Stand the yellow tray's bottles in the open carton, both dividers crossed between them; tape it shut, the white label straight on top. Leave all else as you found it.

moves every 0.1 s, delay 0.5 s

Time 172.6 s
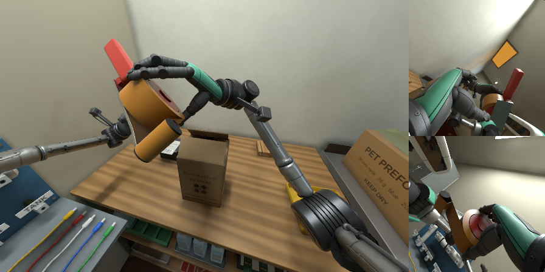C533 R481524308416539462472409470096t516487623i522610622m504605626r488603622l472600605e568578286 L457538341550446432435529430090t515506624i521401625m504401625r488400621l472400605e399544280 E501529

L501486493488505486500
L501485493488506486500
L501485492489506486500
L502485492489506486500
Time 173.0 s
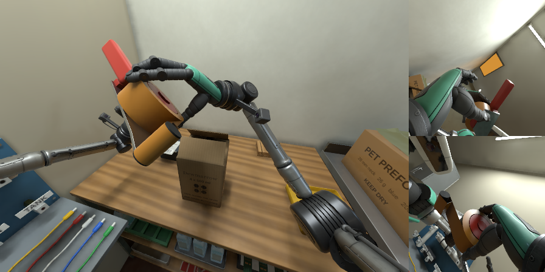C533 R481524308416539461472409470096t516487623i522610622m504605626r488603622l472600605e567579286 L458531341531426440435530430090t515506624i521401625m504401625r488400621l472400605e398546279 E501529

L501485491489506486500
L501489493491505489500
L501494496
hold
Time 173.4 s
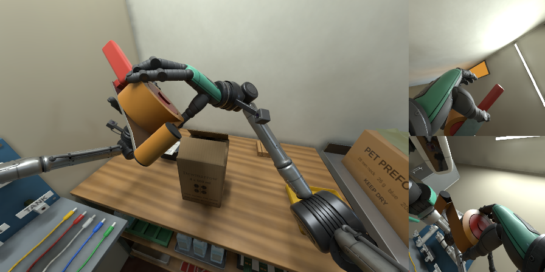C533 R481524308416539461472409470096t516487623i522610622m504605626r488603622l472600605e568579286 L457524338509413452436532430090t515506624i521401625m504401625r488400621l472400605e396546277 E501529

hold
hold
E509495
E531479
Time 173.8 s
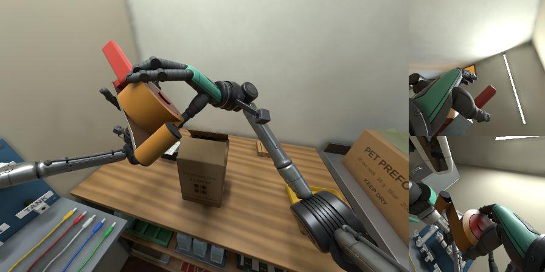C533 R481524308416539461472409470096t516487623i522610622m504605626r488603622l472600605e568579286 L457519336490407465437533430090t515506624i521401625m504401625r488400621l472400605e394547275 E501529

E559460
E577447
E575449
E552465
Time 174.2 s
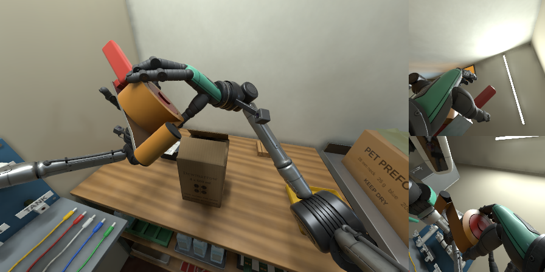C533 R481524308416539461472409470096t516487623i522610622m504605626r488603622l472600605e568579286 L457519336490407465437533430090t515506624i521401625m504401625r488400621l472400605e394547275 E501529

hold
hold
hold
hold
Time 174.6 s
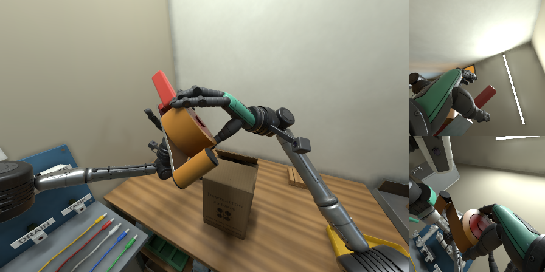C523 R500528310410539482466409477096t516487623i522610622m504605626r488603622l472600605e580583269 L483523343483407468422533446090t515506624i521401625m504401625r488400621l472400605e408551298 E515520

hold
hold
L500485494501503499500t500497500i500503500m500503500r500503500l500502501
L500471489502505498500t500494501i500502500m500501500
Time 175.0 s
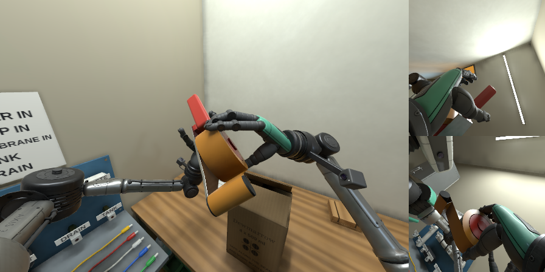C518 R512530310408539494463409482096t516487623i522610622m504605626r488603622l472600605e585585258 L499525345479407471416533457090t515506624i521401625m504401625r488400621l472400605e419553310 E522515

L497465488502504498500t501487502i500506501m500503500l500502501e492487497
L494468489t500499500i500501500m500501500e489486495
L492469489
L491470489i500498499
L492473490
L493476492i500499500
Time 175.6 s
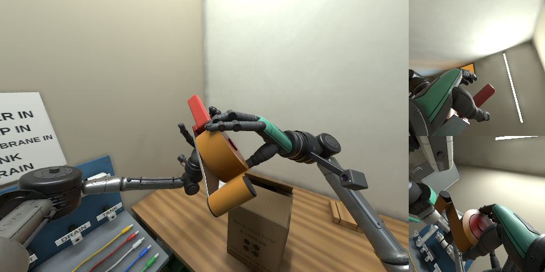C518 R512531310408539494463409482096t516487623i522610622m504605626r488603622l472600605e585585258 L499519343476408470415535461085t515503624i521403625m504402625r488402621l472402606e418552309 E523515

L495480493t500501500
L496484495
L498491497
hold
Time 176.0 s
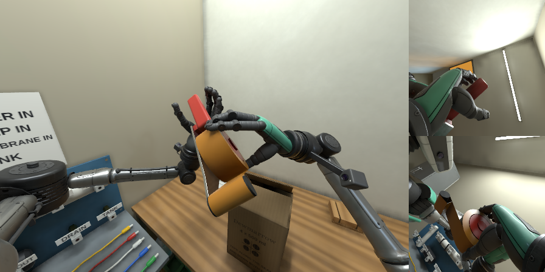C518 R512530310408539494463409482096t516487623i522610622m504605626r488603622l472600605e585585258 L496506339475408470415536462082t515501624i521405625m504403625r488403621l472403606e413547307 E523515

L499499499
hold
Li500505500m500507500r500507500l500506502
Li500513501m500512500r499513501l496506503
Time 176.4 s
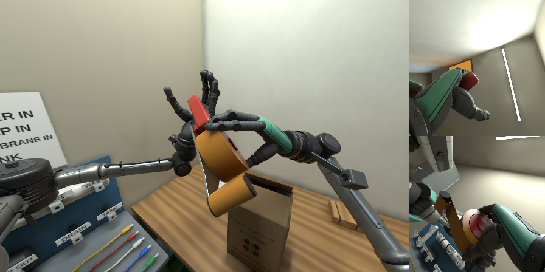C518 R512530310408539494463409482096t516487623i522610622m504605626r488603622l472600605e585585258 L494498336475408470414535462084t515503624i521403625m504403625r488403621l472403606e409545305 E523515

Li502511501m499508502r497511501l497512504
Li503513500m499513498r497513500l498512503
Li503513500m500513498r498513499l498512503
Rt497517502i496473506 Li502513499m501513498r500513498l499512502
Li502513498m501512497r501512498l500512501
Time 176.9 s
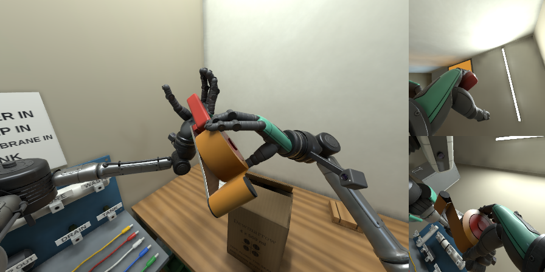C518 R512530310408539494463409482096t515488623i522610622m505605626r488603622l472600605e585585259 L494497336475408470415535462083t515503624i521404625m504405625r488404621l472404607e409545304 E523515

Li501513497m501512496r502512497l502512501
Li500513497m500512496r502512496l503511500
Li498512496m500511495r502511496l504511499
Li496511495m500511494r501511495l504511498
